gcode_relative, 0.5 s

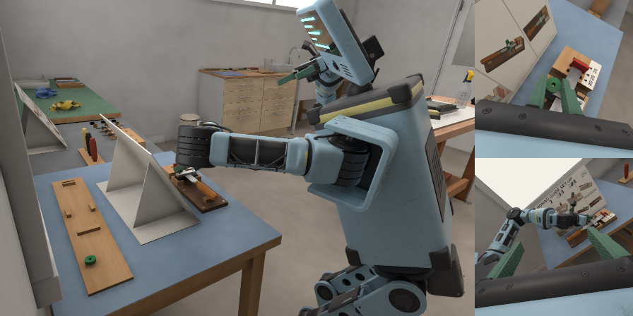R 368 -72 418, 40 84 -37, 78 -52 -34, 110. L 643 185 77, 74 1 -67, 2 -100 0, 24. Base. Camera -88 932 567, 50 -77 -39, -82 -56 7

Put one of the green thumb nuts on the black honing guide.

T2 G91 G1 X-0.2 Y0.1 Z-0.5 A0.0 B0.0 C0.0 S38.1
